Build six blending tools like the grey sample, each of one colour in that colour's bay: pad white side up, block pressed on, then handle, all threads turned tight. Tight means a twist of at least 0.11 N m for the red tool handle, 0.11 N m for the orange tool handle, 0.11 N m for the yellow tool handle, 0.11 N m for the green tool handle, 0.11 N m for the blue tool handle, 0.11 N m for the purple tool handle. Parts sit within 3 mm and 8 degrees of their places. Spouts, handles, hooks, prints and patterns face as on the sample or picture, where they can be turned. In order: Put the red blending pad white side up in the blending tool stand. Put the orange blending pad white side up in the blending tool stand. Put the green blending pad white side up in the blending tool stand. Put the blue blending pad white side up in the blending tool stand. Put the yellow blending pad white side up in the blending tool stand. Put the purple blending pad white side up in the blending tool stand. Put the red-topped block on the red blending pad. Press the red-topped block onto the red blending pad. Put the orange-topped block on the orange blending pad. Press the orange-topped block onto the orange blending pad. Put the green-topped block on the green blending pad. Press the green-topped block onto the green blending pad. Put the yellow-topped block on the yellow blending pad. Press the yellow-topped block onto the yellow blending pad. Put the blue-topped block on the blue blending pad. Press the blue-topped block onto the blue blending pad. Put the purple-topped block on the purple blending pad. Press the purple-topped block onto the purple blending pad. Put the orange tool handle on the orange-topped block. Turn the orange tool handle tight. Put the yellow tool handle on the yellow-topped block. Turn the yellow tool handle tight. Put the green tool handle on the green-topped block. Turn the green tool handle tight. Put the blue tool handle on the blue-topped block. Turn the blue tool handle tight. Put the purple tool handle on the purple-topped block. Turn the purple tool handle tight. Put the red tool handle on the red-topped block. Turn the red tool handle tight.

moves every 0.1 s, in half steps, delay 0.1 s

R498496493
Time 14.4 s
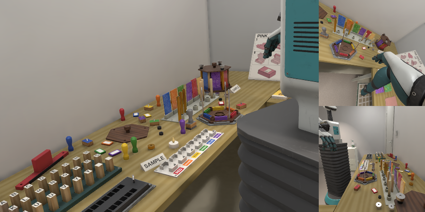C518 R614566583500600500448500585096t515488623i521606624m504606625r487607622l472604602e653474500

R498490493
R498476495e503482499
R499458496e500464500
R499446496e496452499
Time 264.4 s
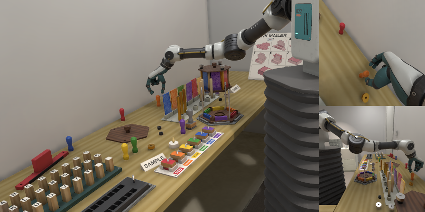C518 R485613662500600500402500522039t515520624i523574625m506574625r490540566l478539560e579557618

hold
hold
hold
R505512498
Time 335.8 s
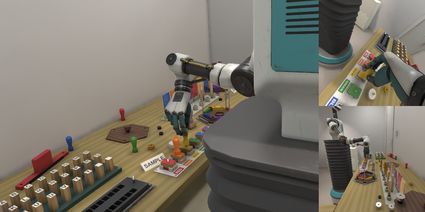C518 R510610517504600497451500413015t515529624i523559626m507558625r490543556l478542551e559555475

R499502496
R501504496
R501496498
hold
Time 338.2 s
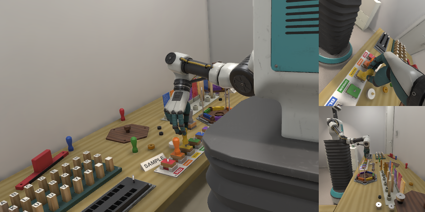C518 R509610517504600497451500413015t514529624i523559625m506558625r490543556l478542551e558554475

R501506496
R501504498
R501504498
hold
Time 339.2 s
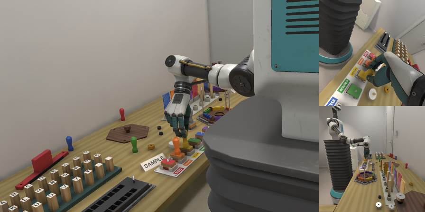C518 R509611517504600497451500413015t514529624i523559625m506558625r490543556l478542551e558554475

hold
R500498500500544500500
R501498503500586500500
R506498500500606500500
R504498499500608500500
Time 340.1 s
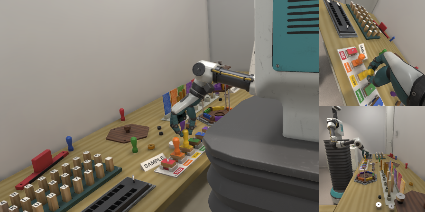C518 R510611518500600494401501516015t513529624i523558625m506559625r490543556l478542551e591566463

R503498499502600501500
R503498497502600501500
R503498497502604501500
R503498497501608498500
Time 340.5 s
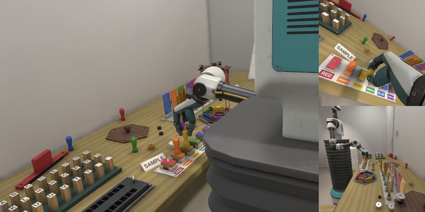C518 R511611518495600496437500577015t513529624i523558625m506559625r490543556l478542551e587575447

R502500494501612498500
R502500494501614498500
R502500494501614498500
R500500494501614498500
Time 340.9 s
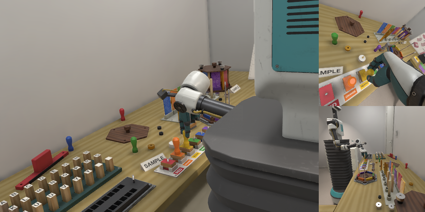C518 R511611517494600500512501599015t513529624i523558625m506559625r490543556l478542551e568577437

R500500494499614497500
R498500493499614497500
R498498493499614497500
R498498493501614498500t506526491i497482493
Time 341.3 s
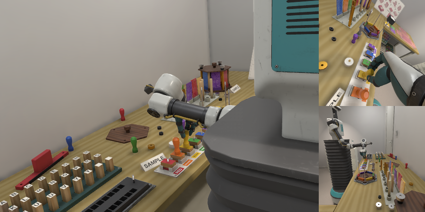C518 R511612517496600504581501559015t513529624i523558625m506559625r490543556l478542551e548571442

R498498493501606498500
R500498494499568497500
hold
R501498496500504500500
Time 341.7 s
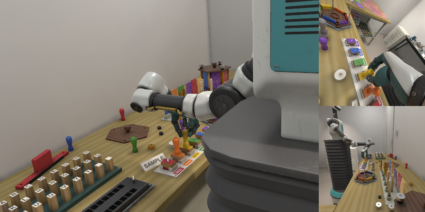C518 R511612516500600505599500512015t514529624i522559626m506559625r490543556l478542551e539563450

hold
hold
R499498497500500500500t503520494i499486494m499494497
R499498497500494500500t501507498i500495498m500498499
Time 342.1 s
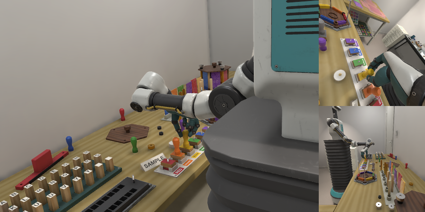C518 R511611516500600505599499511015t514529624i523559626m506559625r490543556l478542551e539562451

R501498498499456502500t500499500i499501500m500501500
R501496498499414502500t500497500i499503500m501503500
R501496496500392500500t500495500i499505500m500505500
R501496496500386500500t500492500i500512500m500513500r500500503l500499503
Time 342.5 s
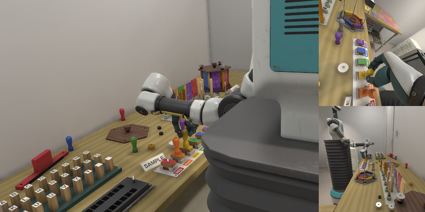C518 R511612516497600503582501558021t514525625i523562626m506561625r490543556l478542551e547570442

R502496501501384498500t500495500i500511500m500510500r500499504
R501496503501386498500t501500500i501506500m500506500r500498507l501498506
R500496500502386501500i501500500r500499504l500499503
R498496499502384501500r500501503
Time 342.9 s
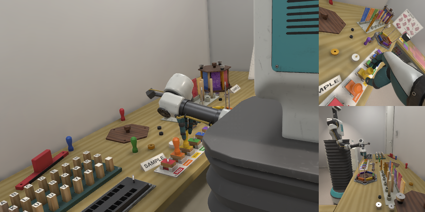C518 R511612516497600500513501599034t515522624i523572626m506571625r490541562l479540556e566577436

R498494499502384501500r500500502l500500502
R498494499500388500500t500501500m500499500r500500502
R498496499500388500500
R498496499500390500500r500500502l500500502
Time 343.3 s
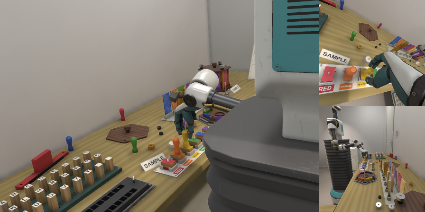C518 R511612516499600498436501577032t515523624i524571626m506570625r490541564l478540558e585576445

R498494499499394502500r500499501
R498494499499396502500r500499501l501500501
R498496499499398502500
R498496499499400502500
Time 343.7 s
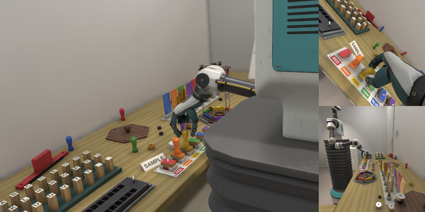C518 R511612516501600498401501512032t515523624i524571626m506570625r490540566l479539559e592567461

R498494499499398502500
R496494499499396502500
R496494499499394502500
R496494499500392500500
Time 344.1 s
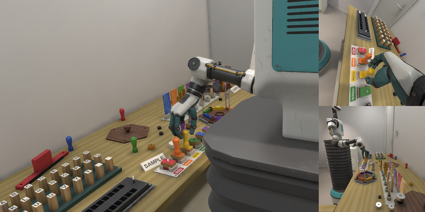C518 R511612517501600499419500442032t515523624i524571626m506570625r490540566l479540559e577561471

R498494499500392500500
R499494497500396500500
R499494496500402500500
R500492494500434500500
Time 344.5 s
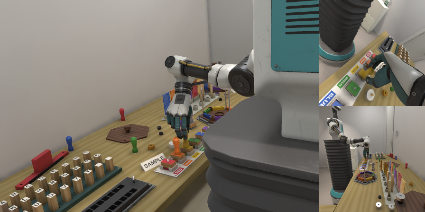C518 R510612517499600500479500402032t515523624i524571626m506570625r490540566l479540559e551551475

hold
hold
R503494499501500498500
hold
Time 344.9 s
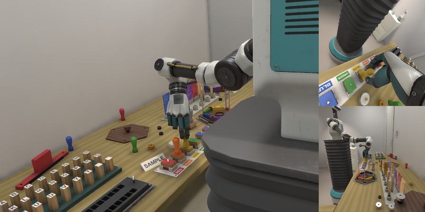C518 R510611517500600500491500400032t515523624i524571626m506570625r490540566l479540559e548549475

hold
hold
hold
R502496494
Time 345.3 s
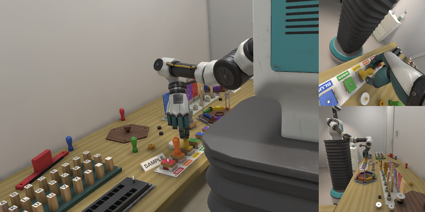C518 R510611517500600500491500400032t515523624i524571626m506570625r490540566l479540559e547549475

hold
hold
hold
Rt500505500i500494500m500495500
R501496496500502500500
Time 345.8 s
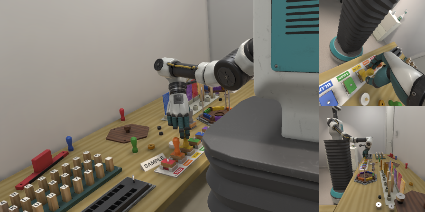C518 R510611517500600500491500400032t515523624i524570626m506570625r490540566l479540559e547549475

Rt500505500i500493500m500495500
R501496496500504500500t500505500i500493500m500495500
R501496498500508500500i500493500m500495500
R501496498502532501500t500499500i500498499m500495500
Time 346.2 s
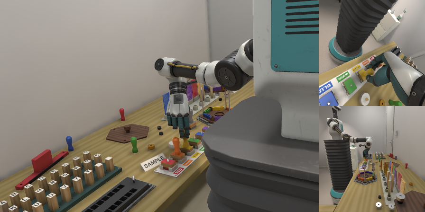C518 R510611517500600500488500401018t515529625i524562626m506562625r490540566l479540559e548549475

R501500498502562501500t500502500i500497499m500499500
R503502497500576500500t501512497i499493498m500497498r500500499
R503500497500580500500t503522493i498489497m500493496r500500497l500500497
R501502496500582500500t504528490i497486495m499488495
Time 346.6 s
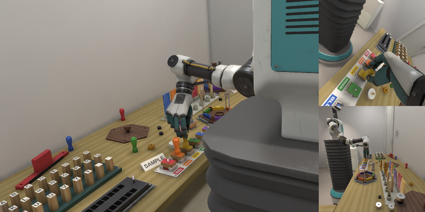C518 R510612517501600500442501418015t514530624i524560626m506561625r490540565l479540558e565558474

R501502496499582502500i497486495m499488495r500500497
R501502496499582502500r500500497l501501498
R501504496500580500500l501501498
R501504496500582500500t505525490i497486495r500500497l500501498
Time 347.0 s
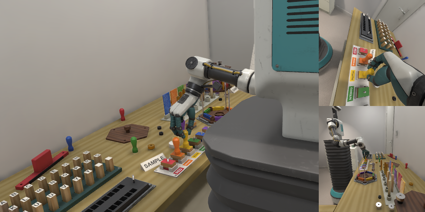C518 R510612517500600500407500464014t513531624i524560626m506561625r490540561l479540555e584563469

R501504496500582500500
R501506496500582500500r500501497l500500498
R501506496500580500500
R501506496501582498500t506525491r500501498l500501498
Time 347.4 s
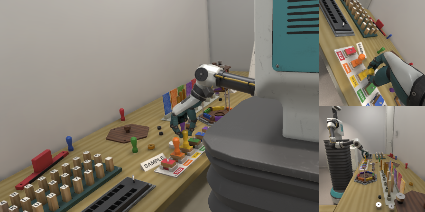C518 R510612517500600499402500521014t513531624i524560626m506561625r490541558l479541553e592568459

R501506498501582498500
R501506498501582498500r499501499
R501506496501582498500
R501508496501582498500
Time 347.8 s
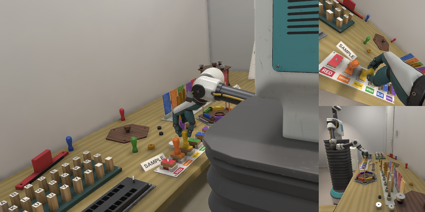C518 R510612517499600500430500572014t514531624i524560626m506561625r490542557l478542552e586575447

R501508496501582498500i497485494r500501499l500500499
R501508496499580497500
R499508496499582496500
R499508496499582496500
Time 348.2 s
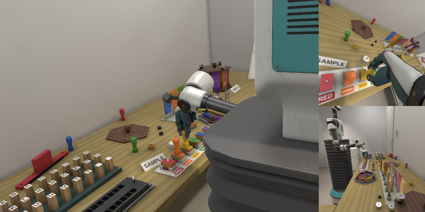C518 R510612517499600500482500598014t515531624i524560626m506561625r490543556l478542551e572578437

R499508496499582497500
R501508496499582497500
R501508496499582497500
R499508496499580497500
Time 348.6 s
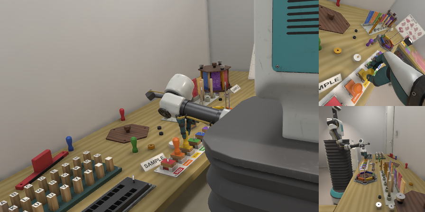C518 R510612517499600501539500592014t515531624i524560626m506560625r490543556l478542551e558575437

R499506496499580497500
R499506496497582497500
R499506496496582499500
R499506496498580499500
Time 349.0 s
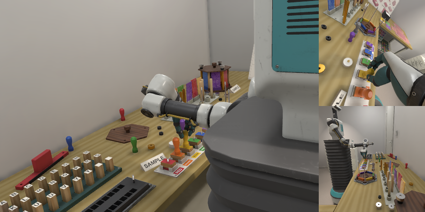C518 R510612517499600501584501555014t514531624i524560626m506560625r490543556l478542551e545568445

R499506496499580497500
R499504496499574497500
R499504496498548499500
hold
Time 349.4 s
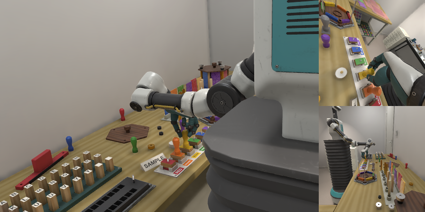C518 R510612517500600501600500510014t514531624i524560626m506560625r490543556l478542551e537560453

hold
Rt505524491m500490496
R499500496498500499500t502512497i499493498m500495498
R499498496498494499500t500499500i500501500m500501500
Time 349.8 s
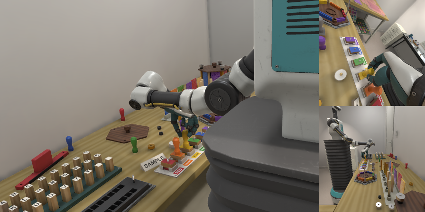C518 R510612517499600501600501508014t514531624i524560626m506561625r490543556l478542551e537559453

R499496496498456499500t500498500i500502500m500502500
R499498496500414500500t500496500i500504500m500504500
R502496494500392500500t500492500i500510500m500509500r500499502l500499502
R502496494501384498500i499510499m500510500r500499504l500499503
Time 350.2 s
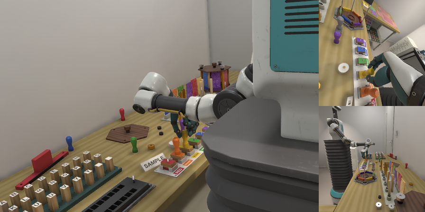C518 R510612517499600499583501555025t514526624i524566626m506566625r490542556l478542551e545568445

R501496496503386499500t500497500i499506499m500505500r500497505l501498506
R501496496502386501500i500501500r500499506l501499504
R501496498500388500500i500499500r500500504l500500503
R501496498500386500500r500501503l500500502
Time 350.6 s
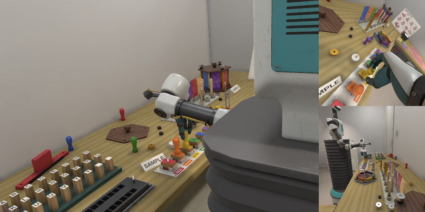C518 R510612517500600499526501596033t515523624i524572625m506571625r490540562l478540556e558575437

R501496498502386501500i500499500r500500502
R501496498502386501500r500500502
R499496497499392502500l501500501
R499496497499394502500r500500501
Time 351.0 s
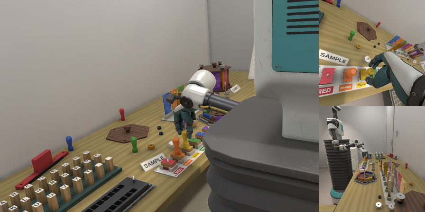C518 R510612517501600500448500585033t515523624i524570625m506571625r490541565l478540558e578577440

R499496497499396502500
R498498499497398501500l500499501
R498498499498396499500
R500496500498398499500
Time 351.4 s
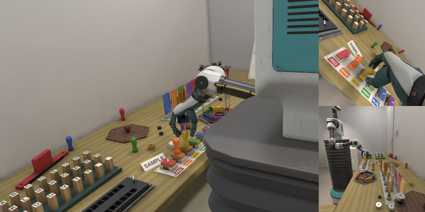C518 R510612516501600500402501517033t515523624i524570625m506571625r490540566l479539559e592568460

R500494500497396501500
R500494500497394501500
R499494497497392501500
R499494497498390499500
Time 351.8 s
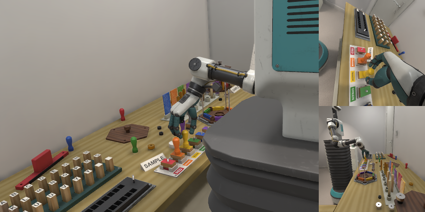C518 R511612517500600501417501445033t515523624i524570625m506571625r490540566l479539560e578562471

R499494497498388499500
R499494497498392499500
R499492496498404499500
R500492494499440497500
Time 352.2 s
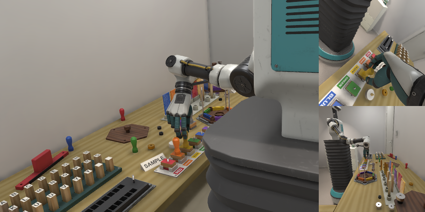C518 R510611517499600500477500403033t515523624i524570625m506571625r490540566l479539560e552552475

hold
hold
hold
hold
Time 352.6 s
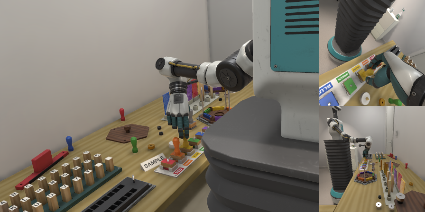C518 R510611517500600500487500401033t515523624i524570625m506571625r490540566l479539560e549550475

Rt500501500i500499500
Rt500505500i500495500m501496500
R499496496500502500500
R501496496500504500500t500505500i500495500m500496500
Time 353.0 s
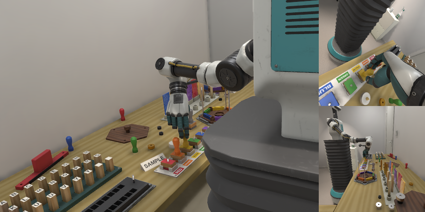C518 R510611517500600500486500401026t515526624i524567625m507568625r490540566l479539560e549550475

R503496497500506500500t500504500i500495500m500496500
R503496497502524501500t500504500i500495500m500496500
R501496496502552501500t500504500i500495500m500496500
R501498496500572500500t501499500i500499500m500496501
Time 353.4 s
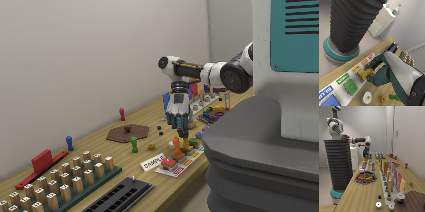C518 R510611517500600500467501405018t514529625i524562626m506563625r490540566l479539560e556554475

R501500496500578500500t501499500m500496501
R501502496500582500500t501504499i499497499m500499500
R501502498499582502500t502516496i499492498m500496497r500500498l500501498
R501502498499580502500t503525492i498488496m499492495r500500497l501500497
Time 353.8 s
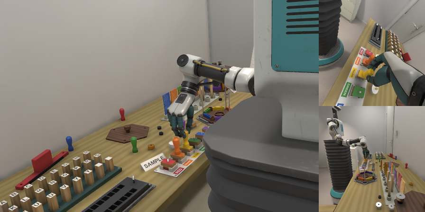C518 R510612517501600500421500438017t514529624i524561626m507562625r490540565l478539559e575561472

R501502498500580500500t504528490i498487495m499489495l501501497
R501504496500580500500r500500497l501501497
R499504497502582501500i498487495r500500497
R499504497502580501500l500500498
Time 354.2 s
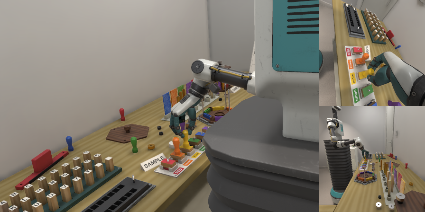C518 R510612517500600499400500491014t512531624i524560625m506561625r490540561l479540555e590565465

R499504497500580500500t506525490r500500497l500500498
R501506498500580500500
R499506497501582498500t507525491r500501497l500501498
R499506497501582498500
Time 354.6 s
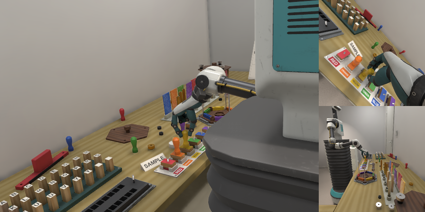C518 R510612517499600499412500547014t512532624i525560625m506561625r490541559l479540553e591572454

R499506497501582498500
R501508498501580498500r500501498l500501499
R501508498501580498500
R499508497501580496500
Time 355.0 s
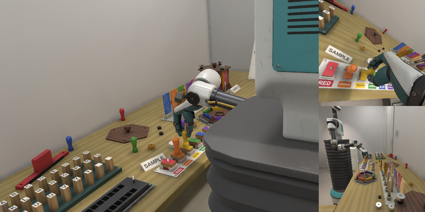C518 R510612517498600500451499587014t512532624i525560625m506561625r490542556l478542551e581577442

R499508497499582496500t507525491m500489495r499501499l500500499
R499508497499582497500
R499508497499582497500
R499506496499582497500
